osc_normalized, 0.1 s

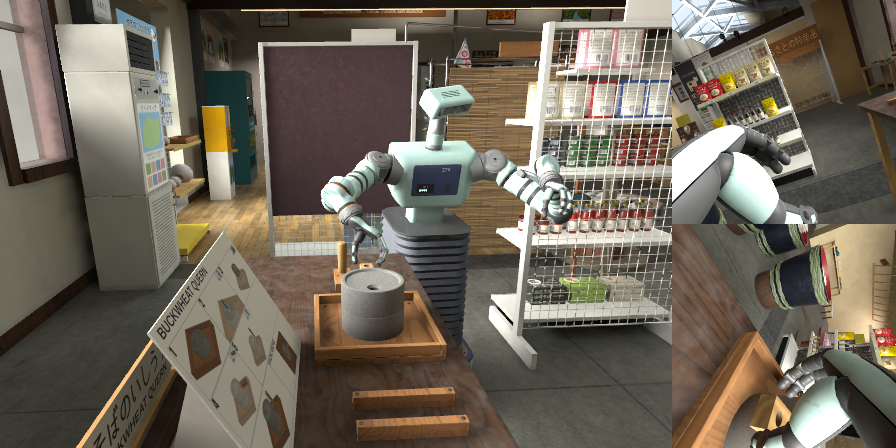R 742 -361 125, 47 -17 -87, 35 94 0, 47, tips 12 9 105, 18 69 105, 3 69 105. L 617 201 203, 44 -37 -82, -90 -25 -37, 47, tips 13 -9 104, 17 -69 105, 3 -69 105. Base. Camera 1798 -519 517, -96 7 -26, 8 100 -2

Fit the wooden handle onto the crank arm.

[-0.072, -0.008, 0.093, 0.000, 0.000, 0.000, -0.18, 0.000, 0.000, 0.000, 0.000, 0.000, 0.000, 0.000, 0.000, 0.000, 0.000, 0.000, 0.000, 0.000, 0.000, 0.000, -0.17, 0.000, 0.000, 0.000, 0.000, 0.000, 0.000, 0.000, 0.000, 0.000, 0.000, 0.000, 0.000]
